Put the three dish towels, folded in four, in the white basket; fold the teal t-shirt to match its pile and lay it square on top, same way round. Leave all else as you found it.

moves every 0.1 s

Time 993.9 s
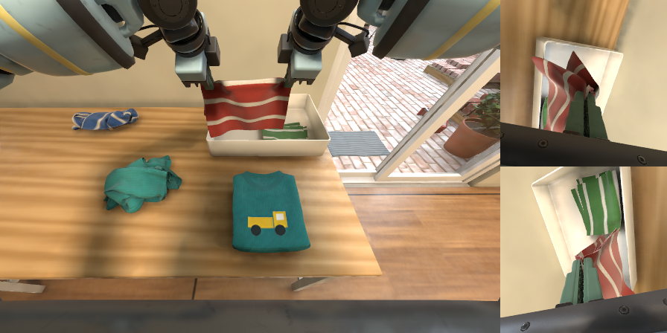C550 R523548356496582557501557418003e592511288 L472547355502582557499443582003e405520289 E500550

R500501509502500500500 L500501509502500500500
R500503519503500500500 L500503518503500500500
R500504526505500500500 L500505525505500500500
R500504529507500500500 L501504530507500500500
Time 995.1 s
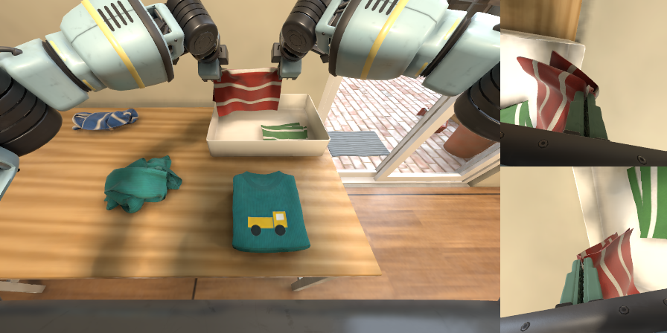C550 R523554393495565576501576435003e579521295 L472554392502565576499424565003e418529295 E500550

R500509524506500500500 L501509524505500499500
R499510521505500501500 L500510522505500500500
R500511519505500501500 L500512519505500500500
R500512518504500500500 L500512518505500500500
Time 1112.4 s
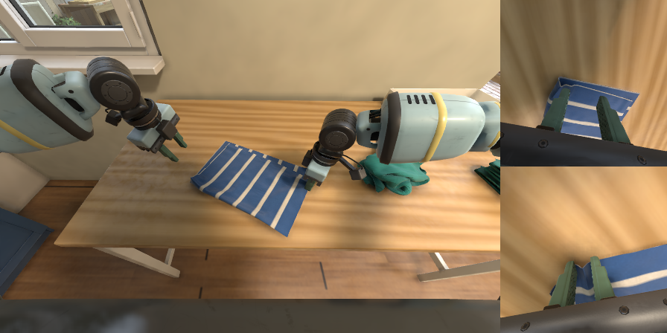C550 R547612322500600500446500416021e609531285 L447587334517597517532478592039e380542275 E500550

hold
hold
R501502500
hold
hold
R500503500
hold
hold
hold
R501502500
hold
hold
R500503500
hold
hold
hold
hold
R501502500
hold
hold
R500503500
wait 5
R501502500
hold
R500503500
hold
hold
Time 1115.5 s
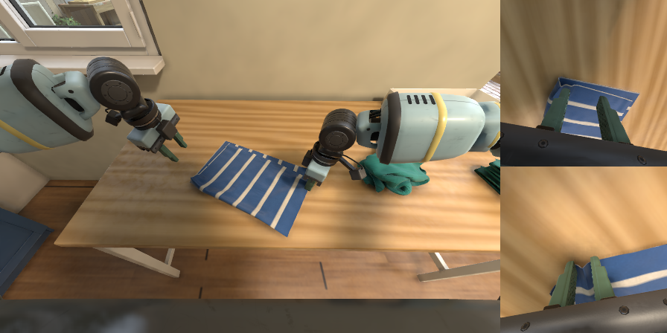C550 R547612322500600500446500416021e609531285 L447587334517597517532478592039e380542275 E500550

hold
hold
hold
R501502500
hold
R500503500
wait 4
R501502500
hold
R500503500
R500503500500500500492
hold
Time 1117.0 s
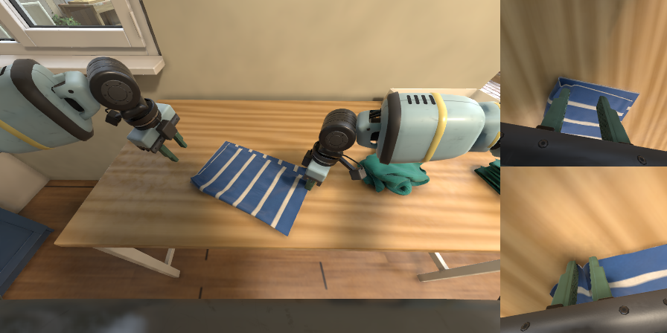C550 R547612322499600500447500415013e609531285 L447587334517597517532478592039e380542275 E500550

hold
R501502500
R501502500500500499493
R501503500500500499493
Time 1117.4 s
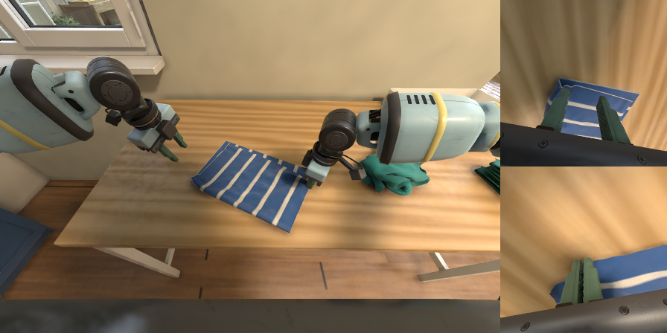C550 R547612322500600500447500415003e609531285 L447587334517597517532478592039e380542275 E500550

R501503500500500500495
hold
hold
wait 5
R500498500
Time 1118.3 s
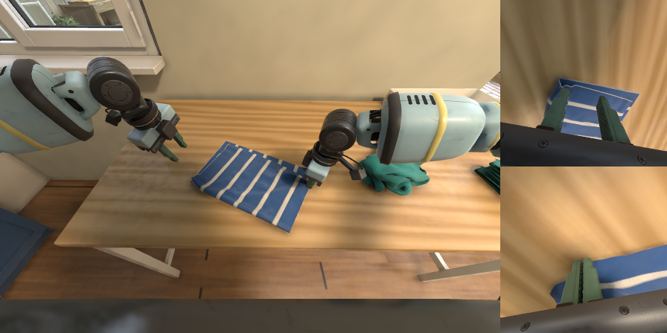C550 R547612322500600500447500415002e609531285 L447587334517597517532478592039e380542275 E500550

R500495500
R500492501
R500490501
R500490502499500500500
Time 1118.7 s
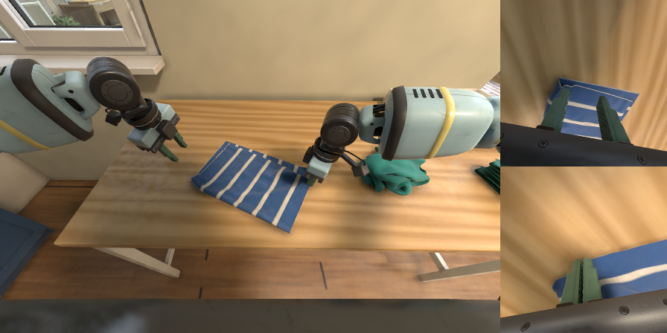C550 R547609322500600500447500415002e609530284 L447587334517597517532478592039e380542275 E500550

R499490503497500502500
R497491505495500503500
R496493507493500504500
R495495508491500505500
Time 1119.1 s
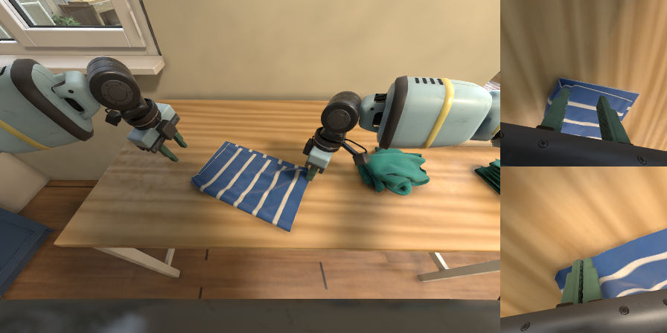C550 R545605325495600491447490416002e608530285 L447587334517597517532478592039e380542275 E500550

R494496508491500506500
R495497508492500505500
R496499507493500505500
R496504506496500503500
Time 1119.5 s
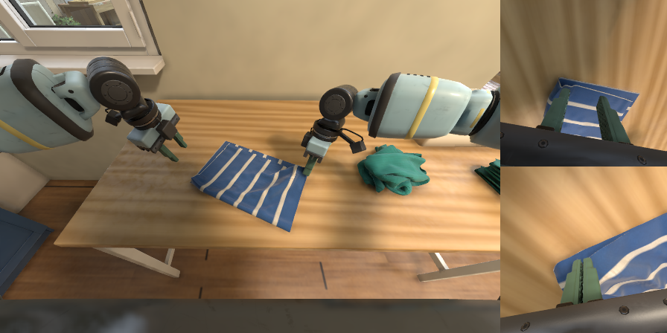C550 R543604328487597480448476418002e605533288 L447587334517597517532478592039e380542275 E500550

R497508505
R498510504
R499510503500500500500e495501503
R499509502e495501503
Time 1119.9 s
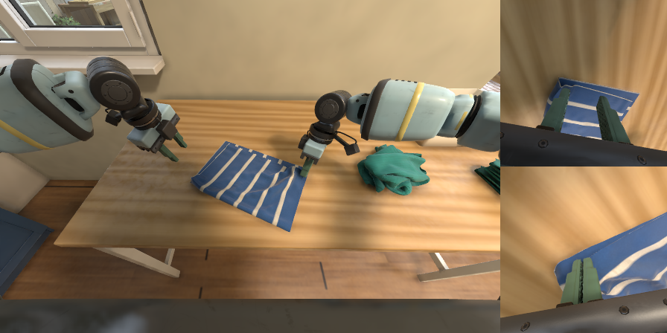C550 R542609330487597479448476418002e602535289 L447587334517597517532478592039e380542275 E500550

R499507502
R500505501
R500502500
hold
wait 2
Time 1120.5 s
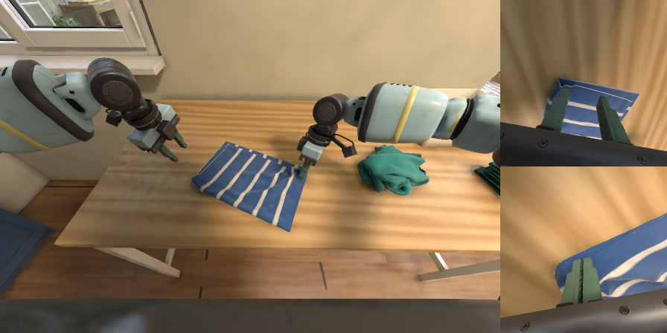C550 R542610330487597480448476418002e602536290 L447588334517597517532478592039e380542275 E500550

L505503505499501501500
R501500500 L511505509499502502497
R502500500 L516507512498503503500
R502500500 L518508515497504503495
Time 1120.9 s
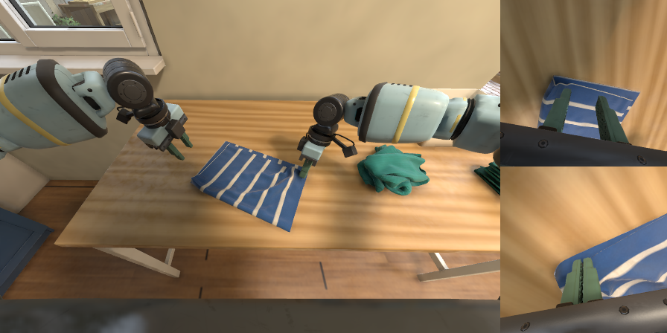C550 R542610330487597480448476418002e602536289 L451590338515598515535481592036e385543280 E500550

R502500500 L519510516497504503500
R502500500 L519510517497504504496
R502499499 L520510517498504504500
R502499499 L521510517498504504500
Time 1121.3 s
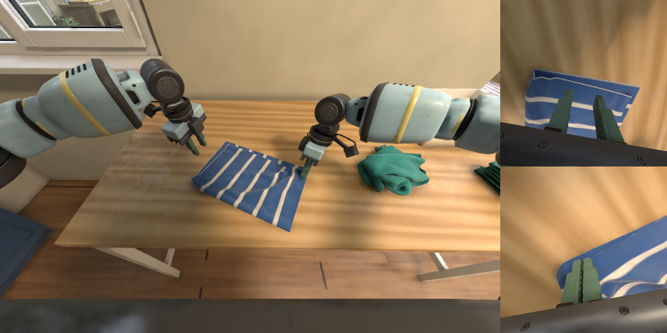C550 R543610330487597480448476418002e603536289 L459594345510599509541487590029e397544288 E500550

R502500500 L520510517497504504500
R501500500 L520509517497504504494
R502500500 L521510517498504504500
L520510517498504504500
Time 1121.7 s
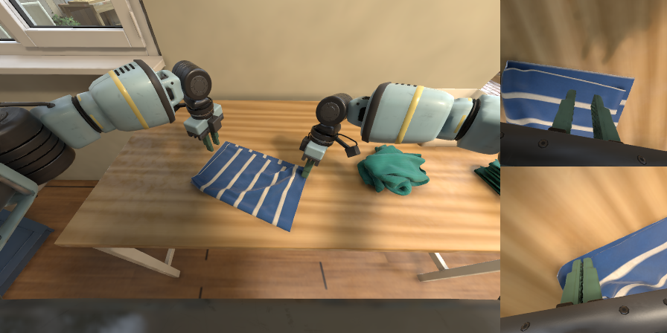C550 R544610330487597480448476418002e603536289 L468598353505600504548494588023e413545294 E500550

R502500499 L519510516497504504500
L517510515498504503500
R501500500 L514511512499503502500
L510512509500501501497
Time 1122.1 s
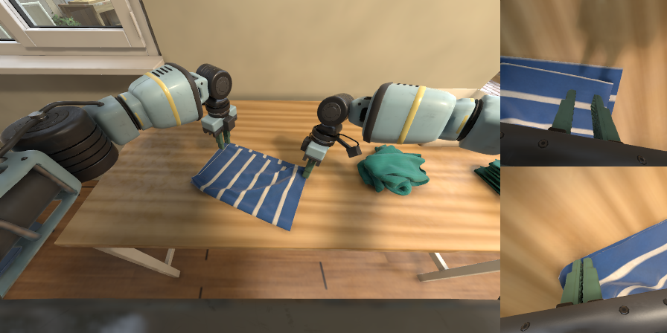C550 R544610330487597480448476418002e604536288 L475602359501600500552499585023e429546297 E500550

R500501500 L507513507
L505513506500500500500
R500501500 L504511504
R500501500 L503508503
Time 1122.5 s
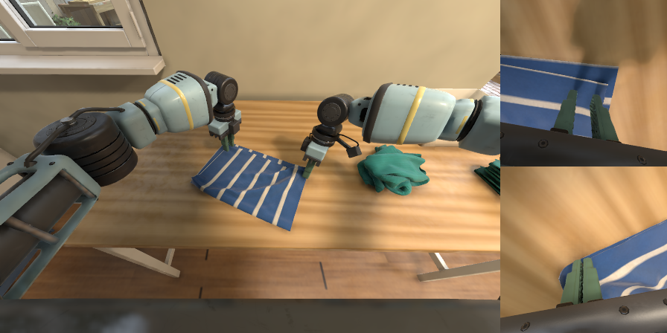C550 R545610330487597480448476418002e604536288 L478608362500600500553500585020e435549298 E500550

L502505502
hold
hold
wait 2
R500501500 L499501500
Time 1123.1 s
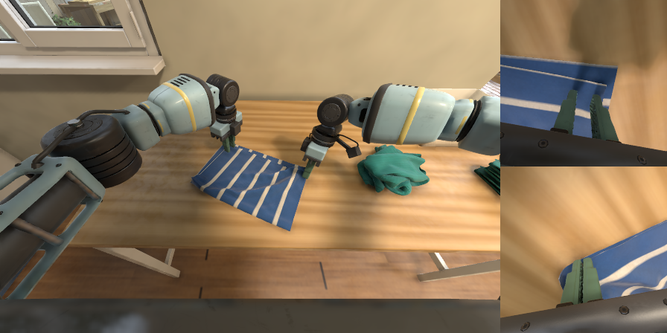C550 R545610330487597480448476418002e604536289 L478609362500600500553500585020e437550298 E500550

R500502500
R500502499 L500502500
hold
R500501500 L501501500
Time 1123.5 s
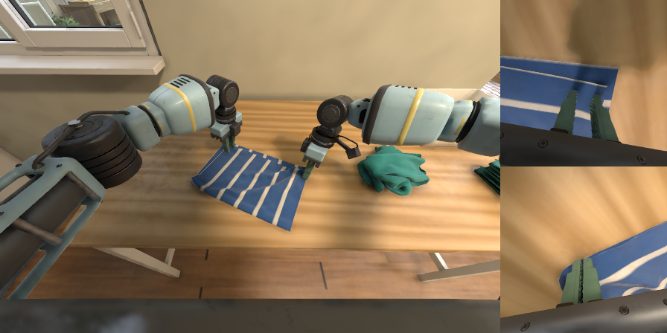C550 R545611330487597480448476418002e604537288 L478610362500600500553500585020e437550298 E500550

R500502500 L500501500
L500502500
R500501499 L500502500
R500501499 L500502500
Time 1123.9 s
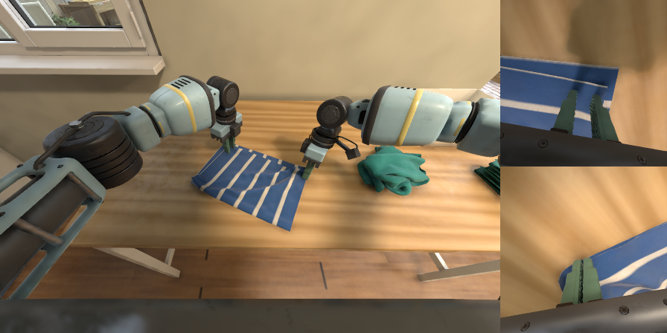C550 R545612329487597480448476418002e604537289 L478611362500600500553500585020e437551298 E500550

R500502500
L500501500
L500502500
hold
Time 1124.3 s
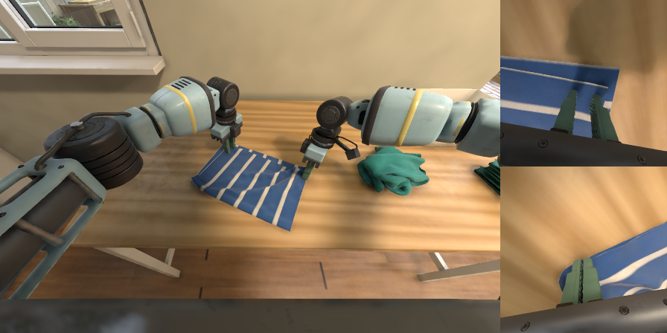C550 R545612330487597480448476418002e604537289 L478611362500600500553500585020e437551298 E500550

L500502500
hold
L499502502
L498502504
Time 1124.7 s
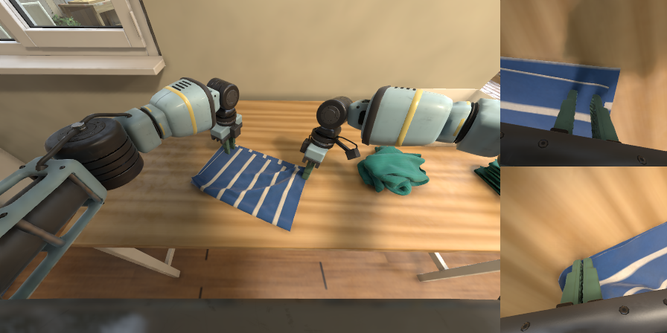C550 R545612330487597480448476418002e604537289 L478612362500600500553500585020e437551298 E500550

L497502505
L496502505
L496502505
L495502506
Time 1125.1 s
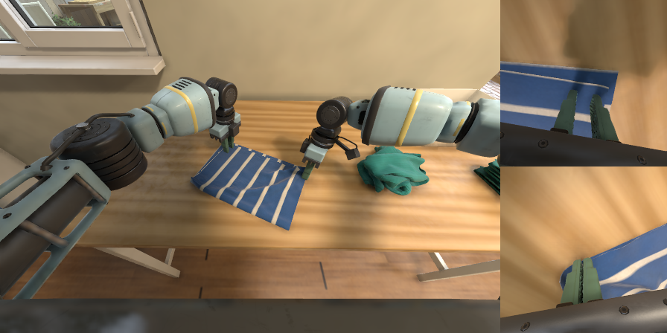C550 R544612330487597480448476418002e604537289 L477612364500600500553500585020e439551298 E500550

L495502506
L495502506
L495502506
L496502506
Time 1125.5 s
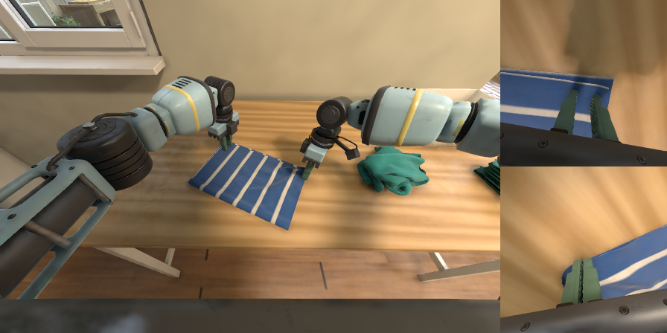C550 R544612330487597480448476418002e604537289 L475612367500600500553500585020e442551298 E500550

L496502505
hold
L499501501
hold
hold
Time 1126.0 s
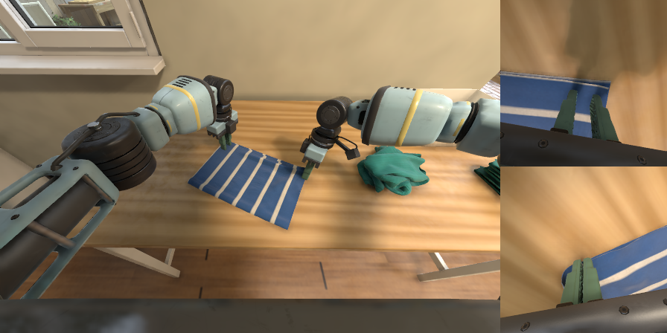C550 R544612330487597480448476418002e604537289 L474612368500600500553500585020e443551297 E500550

R500498499 L499498500
R500495499499500500522 L499494500
R500495500 L500490501
L500486500500500500505
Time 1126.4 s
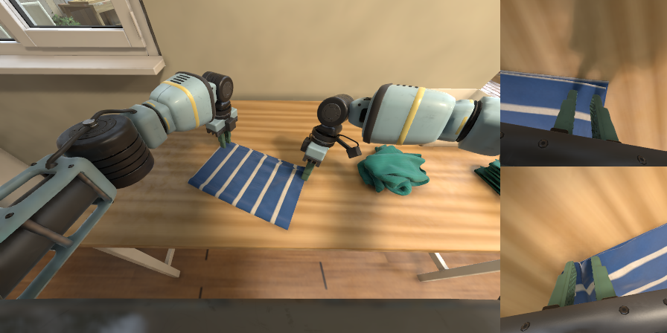C550 R545610329487597479448475418024e604537288 L474609368500600500553500585020e443550297 E500550

L500484497
R500499501 L500483495500500500508
R502494504 L500483492
R505488508500500500506 L499483489500500500505
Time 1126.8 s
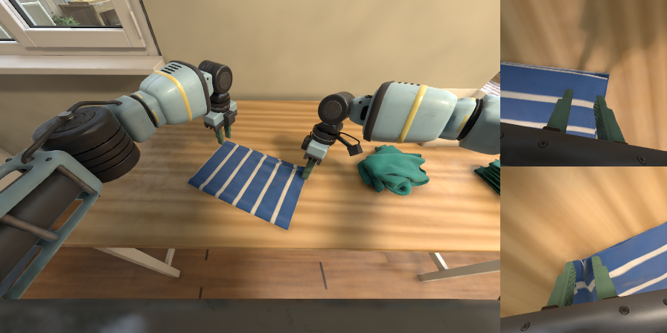C550 R545608331487597479448475418024e604536288 L474601365500600500553500585035e437547298 E500550

R506480510 L497486486
R505476509 L496489485
R504484505 L497493489
hold
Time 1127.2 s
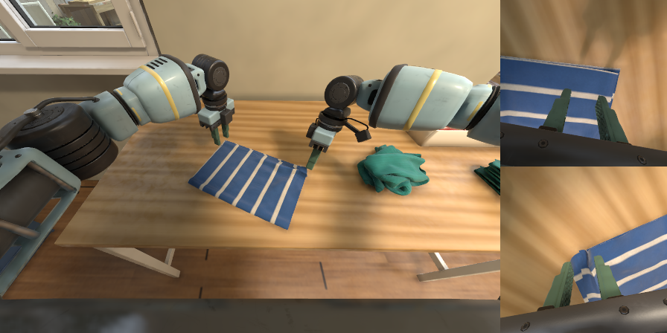C550 R547601334487597479448475418030e604533288 L473597360500600500553500585035e428545298 E500550

R500500500 L500500500
hold
hold
R500500500
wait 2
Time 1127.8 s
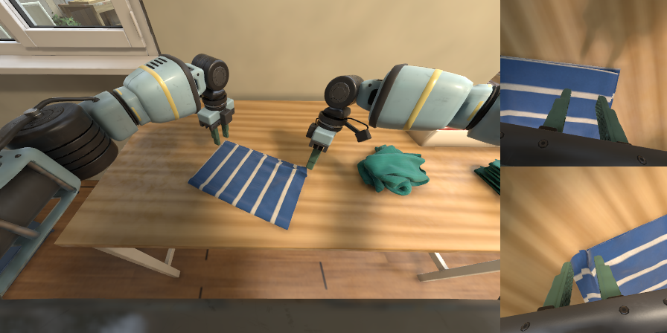C550 R547601334487597479448475418030e604533288 L473597360500600500553500585035e428545297 E500550

R498498503501497500500 L500499495500497500500
R496496505502493500504 L500498489500493500503
R494495507503489500500 L499497485500489500500
R494495508504486500503 L498496484500486499503e481498497
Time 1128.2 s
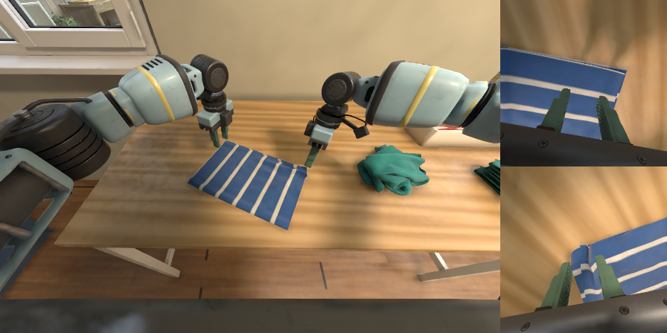C550 R546600335489597480454477414034e601533289 L473597357500600500546500589038e424545297 E500550

R494494509504484500500e490494504 L499496482500485499500e481496497
R493493510505484500504 L499495481500485499500
R493493510505485500500 L499495480499485499500
R493494509504485500503 L499495480499484499505
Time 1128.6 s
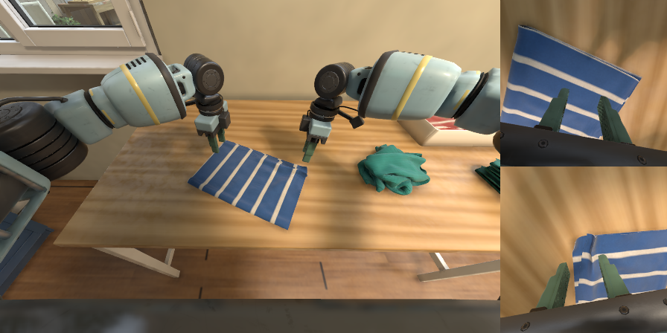C550 R543596340493599485479484404041e597531291 L473594348501600501522499597042e416544295 E500550

R493494509504485500500 L499496480499484500500
R492494510505485500503 L499496481500485500500
R493493510505485500500 L499496481500485499500
R493493510504485500503 L499495480500485499505
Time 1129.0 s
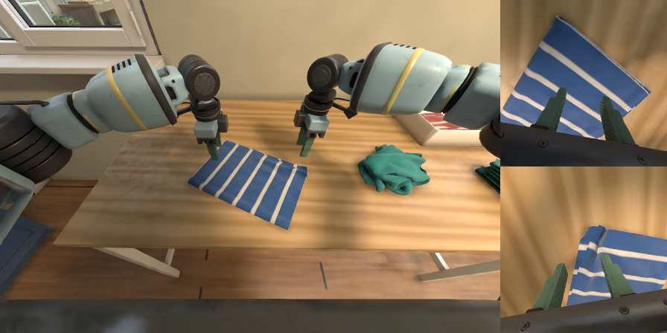C550 R540594343495599490498489401047e593530293 L472592340502600501502499600047e409544293 E500550

R492493510504484500500 L499495480499485499500
R492493510504485500503e491496503 L499496481499485499500
R492494509505485500500e491495503 L500496481499485499500
R491494509505485500500e492497503 L501495481500484499503
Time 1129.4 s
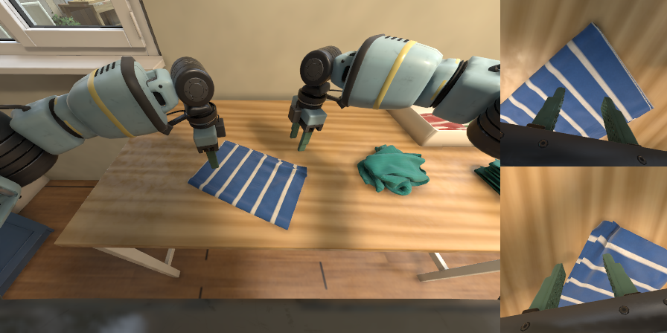C550 R536591348497600496525497403053e589529294 L472591331503600501476500597052e405544291 E500550

R489495508503485500500e490499504 L503496482500484500500
R487496507502484500500e487500505 L504497484500485500500
R486497506502484500500e486500505 L506497485499485500500
R484498504501484500500e485500505 L509498486499484500500
